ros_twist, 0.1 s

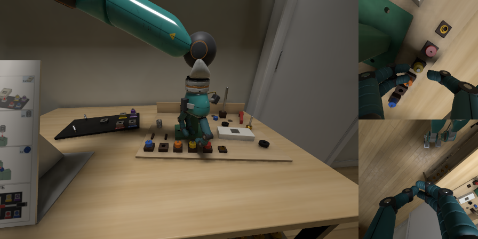R 332 -272 336, 0 1 -100, 0 100 1, 0, tips 0 -7 145, 12 3 146, -12 3 146. L 449 203 48, -1 0 -100, -43 -90 0, 30, tips 0 24 130, 12 -23 131, -12 -23 131. Base. Head 37 26. Camera 181 55 264, 72 54 -44, 60 -80 0

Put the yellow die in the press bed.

right_twist: {linear: {x: 0.000, y: 0.000, z: 0.000}, angular: {x: 0.00, y: 0.00, z: 0.00}}
right_gripper: {position: 0.000}
right_thumb: {thumb_x: 0.000, thumb_y: 0.000, thumb_z: 0.000}
right_index: {index_x: 0.000, index_y: 0.000, index_z: 0.000}
right_middle: {middle_x: 0.000, middle_y: 0.000, middle_z: 0.000}
left_twist: {linear: {x: -0.006, y: 0.008, z: -0.040}, angular: {x: -0.07, y: -0.05, z: 0.00}}
left_gripper: {position: 0.030}
left_thumb: {thumb_x: 0.000, thumb_y: 0.000, thumb_z: 0.000}
left_index: {index_x: 0.000, index_y: 0.000, index_z: 0.000}
left_middle: {middle_x: 0.000, middle_y: 0.000, middle_z: 0.000}
cmd_vel: {linear: {x: 0.000, y: 0.000}, angular: {z: 0.00}}
head: {pan: 0.00, tilt: 0.00}
